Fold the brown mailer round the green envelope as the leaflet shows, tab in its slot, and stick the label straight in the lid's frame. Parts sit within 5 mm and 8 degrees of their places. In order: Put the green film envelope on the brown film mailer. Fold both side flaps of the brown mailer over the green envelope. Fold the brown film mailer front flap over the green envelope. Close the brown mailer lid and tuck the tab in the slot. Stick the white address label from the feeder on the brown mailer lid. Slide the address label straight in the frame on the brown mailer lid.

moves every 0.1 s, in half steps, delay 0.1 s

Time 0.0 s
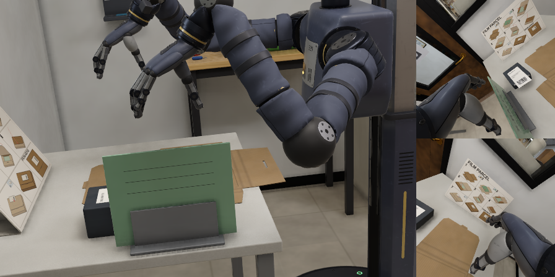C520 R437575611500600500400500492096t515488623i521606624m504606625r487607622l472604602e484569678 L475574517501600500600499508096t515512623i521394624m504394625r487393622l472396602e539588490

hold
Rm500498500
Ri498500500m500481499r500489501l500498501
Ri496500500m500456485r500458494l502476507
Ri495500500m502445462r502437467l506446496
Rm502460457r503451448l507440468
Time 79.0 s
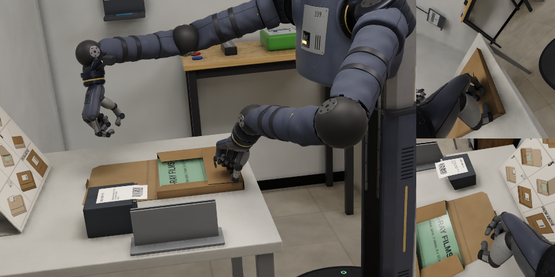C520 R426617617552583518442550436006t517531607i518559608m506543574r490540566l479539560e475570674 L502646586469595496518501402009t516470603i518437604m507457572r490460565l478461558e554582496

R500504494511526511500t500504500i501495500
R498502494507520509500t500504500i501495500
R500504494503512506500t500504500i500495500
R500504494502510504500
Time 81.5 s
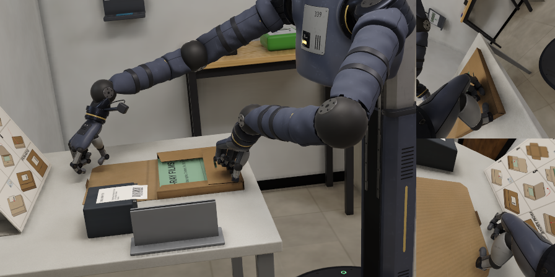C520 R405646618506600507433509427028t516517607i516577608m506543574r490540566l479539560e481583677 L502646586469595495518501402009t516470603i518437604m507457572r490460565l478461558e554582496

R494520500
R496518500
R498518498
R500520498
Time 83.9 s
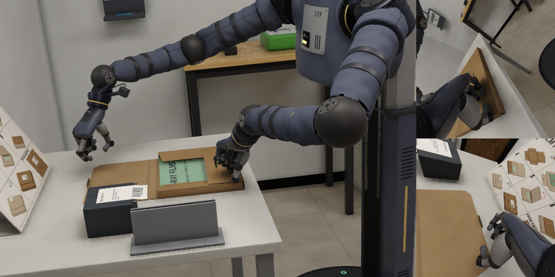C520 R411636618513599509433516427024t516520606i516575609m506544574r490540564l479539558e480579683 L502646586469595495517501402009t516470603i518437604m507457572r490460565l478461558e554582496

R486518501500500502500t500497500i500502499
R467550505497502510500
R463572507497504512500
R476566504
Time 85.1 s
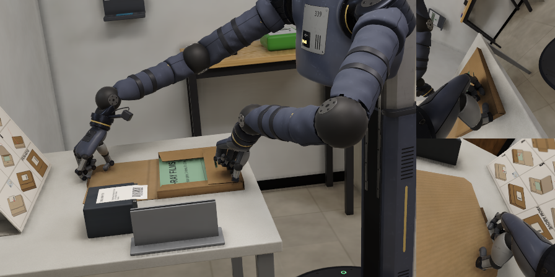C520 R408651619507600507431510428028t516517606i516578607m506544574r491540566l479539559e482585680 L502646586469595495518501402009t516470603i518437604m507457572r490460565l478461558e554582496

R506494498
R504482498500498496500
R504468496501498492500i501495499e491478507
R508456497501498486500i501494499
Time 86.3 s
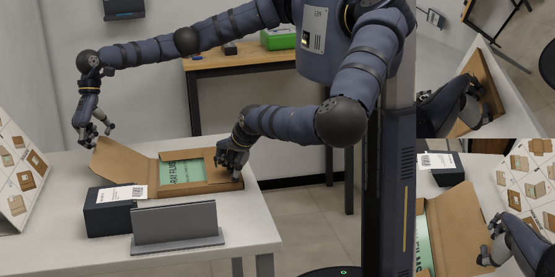C520 R416624619539591514440537429023t516522606i516576607m506544574r491540566l479539559e475571675 L502646586469595495517501402009t516470603i518437604m507457572r490460565l478461558e554582496

R531484494506496480500t501507498i502490498r500500497
R522486496505498486500t501508498i502491498m500500497r500500497l501500497
R516488497503500492500t500505499i500495499m500500497r500500497
R514494499502502496500t500504499i500496499m500500497r500500497l501501498
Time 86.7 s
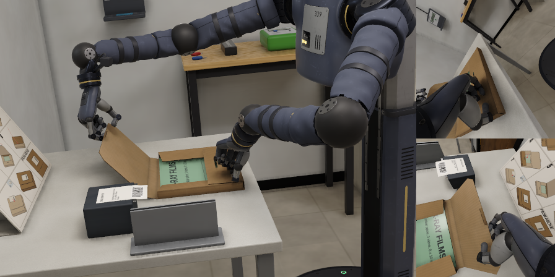C520 R424618619551584518447548430012t517529605i518568605m506544571r491540563l479539557e475568673 L502646586469595496518501402009t516470603i518437604m507457572r490460565l478461558e554582496

R514500499504508498500t500501500i500499500m500500497r500500497l500500498
R512504497508518503500t500502499i500497499m500500497r499500497l500500498
R510506495511526507500t500499500i500499500m500500497r499500497l500500498
R506506495511528509500t500501499i500498499m500500497r500501497l500501498e502498524
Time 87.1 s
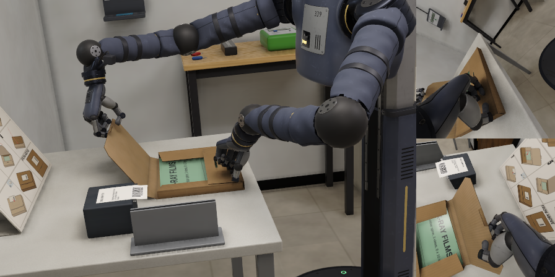C520 R427617618552584517439550438008t517532604i518566605m506544567r490540559l479540554e476570678 L502646586469595495517501402009t516470603i518437604m507457572r490460565l478461558e554582496

R503504492509524509500t500501499i500498499m500500497r500501498l500501498
R499502492505516508500t502511497i502489498m500501498
R501504492503512506500m500501498r500501499l500501499
R500504494504510504500t501509498i501491498m500501499l500501499
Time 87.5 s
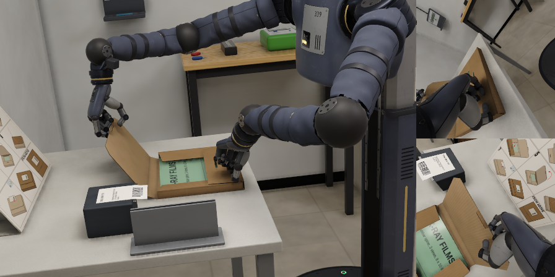C520 R428618617549586514428549451004t517535603i518563604m506544563r490540557l479541552e476569680 L502646586469595495518501402009t516470603i518437604m507457572r490460565l478461558e554582496

R498502496504508504500t501506499i501494499r500502499
R498504496t500506498i501493498
Rt500507497i501492497
Rt500508496i501491496
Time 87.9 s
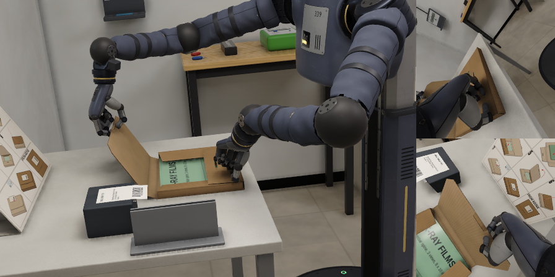C520 R428618616547587513423547457000t519541603i519558605m506545562r490542556l478542551e476569681 L502646586469595495517501402009t516470603i518437604m507457572r490460565l478461558e554582496

Rt501509496i502490496r499501500
R510498499496500504500
R536484501489504515500t501510495i502489495
R556474503484504525500
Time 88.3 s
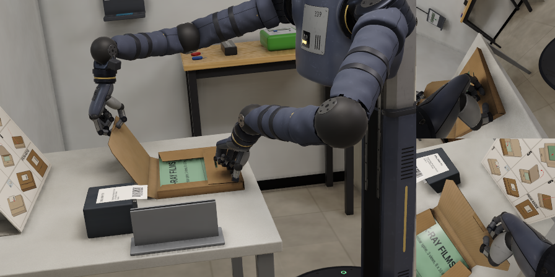C520 R429617617546588511422546457000t519541604i519557606m506545562r490543556l478542551e476569683 L502646586469595496517501402009t516470603i518437604m507457572r490460565l478461558e554582496

R562474503482504529500
R560480503482504529500t501511494i503488493
R560486503482502529500
R560490503480502528500
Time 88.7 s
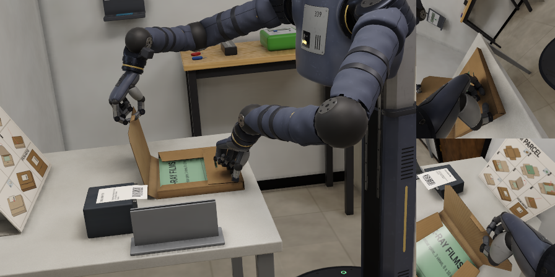C520 R443611617523597496412519456000t519542605i518557607m506545562r490543556l478542551e486572705 L502646586469595495518501402009t516470603i518437604m507457572r490460565l478461558e554582496

R560496505480500526500
R560502505480500526500
R560506503480500526500
R562514503480498526500t499510493i503486491
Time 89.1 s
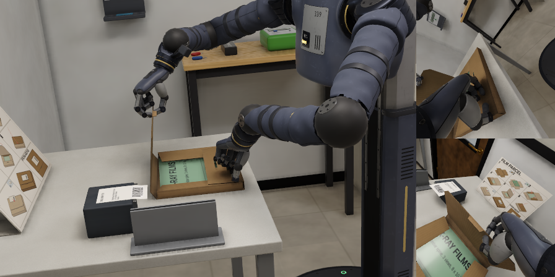C520 R456611618500598481410492456000t520543605i518558608m506545562r490543556l478542551e496575718 L502646586469595495518501402009t516470603i518437604m507457572r490460565l478461558e554582496

R562520503480496528500e551510544
R562526503482496529500
R562534503482496527500
R560540503482494527500
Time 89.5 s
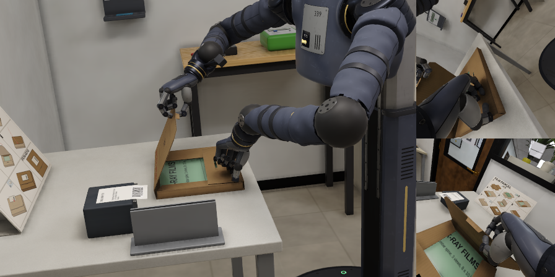C520 R467614618481593468415468458000t520542605i518558608m506545562r490543556l478542551e505577725 L502646586469595495518501402009t516470603i518437604m507457572r490460565l478461558e554582496

R554546502484492529500
R550552502484492529500
R546556502484492529500
R542558503488492527500t499506496i501492495e548532506
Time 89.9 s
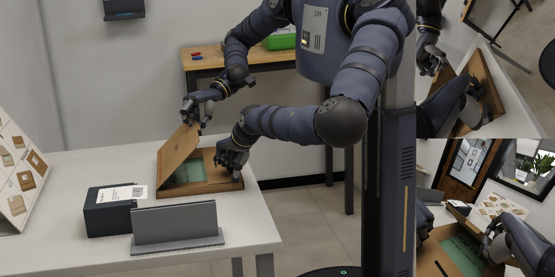C520 R480623619461579453428442461000t519541606i518558608m506545562r490543556l478542551e521587731 L502646586469595495518501402009t516470603i518437604m507457572r490460565l478461558e554582496

R536556503494492522500t500501500i500499500
R524544502501492512500t501499499i500501500
R512526503510492499500t502498499i500503500
R503514506517494489500t501497499i500503499
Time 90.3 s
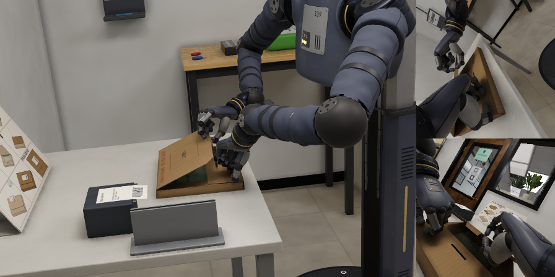C520 R487632619454572448439432459000t519540606i518560608m506545562r490543556l478542551e526589731 L502646586469595496517501402009t515470603i518437604m507457572r490460565l478461558e554582496

R500508506519496488500t500492499i499506499m500499502r500499502l500499501
R498508506521496486500t498483500i498515499m500499507r500498503l500498504
R498506506519496486500t496482501i497520499m500498507r501497504l500499503
R500506504519496488500i498518498m500499507r500499506l501499505
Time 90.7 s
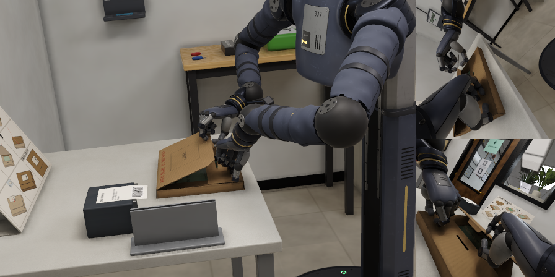C520 R488634621462581456436443449010t519531605i517568607m506544565r490542558l478540552e523586732 L502646586469595495517501402009t515470603i518437604m507457572r490460565l478461558e554582496

R498506504519496488500t498494501i499504500m500500506
R498506504519494486500i501496501m500501505r500500504l501499504
R498506504519494486500i500493501m500501504l500500502
R500506504517496485500i500496501m500501504r500500502l500500502
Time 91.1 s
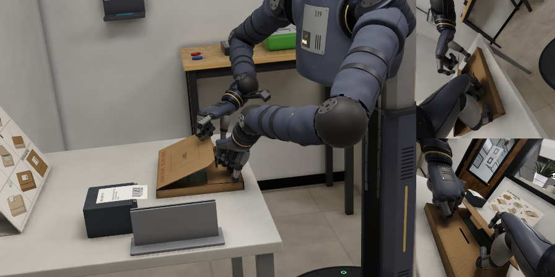C520 R489635623473591469432459439029t516518607i516579607m506544573r490540564l479539558e517582731 L502646586469595496517501402009t515470603i518437604m507457572r490460565l478461558e554582496

R500506504517496485500
R500506506519496486500i500499500m499500500
R500508506519496486500i500498500m500499498
R502510506519496486500 Li499497504
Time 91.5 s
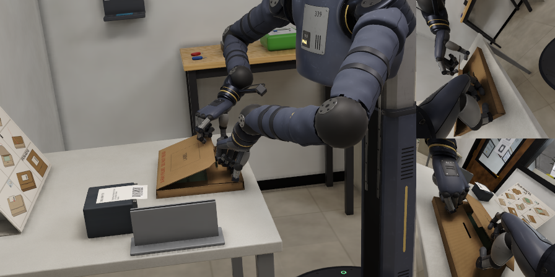C520 R490635624482596479431473433029t516518607i516579608m506544576r490540566l478539560e514580730 L502646586469595496517501402009t515470603i518437604m507457572r490460565l479461558e554582496

R502512506519494486500i500495500
R502514506517496487500i501494500
R500508502i501494500
hold
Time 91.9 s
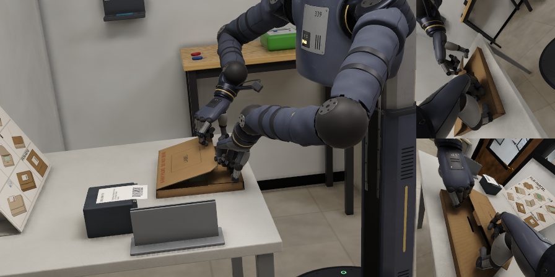C520 R491637626492599492432489428027t516518607i516576608m506543575r490541566l478539560e510580728 L502646586469595496517501402009t515470603i518437604m507457572r490460565l479461558e554582496

hold
Ri500500499
Ri500501500
hold
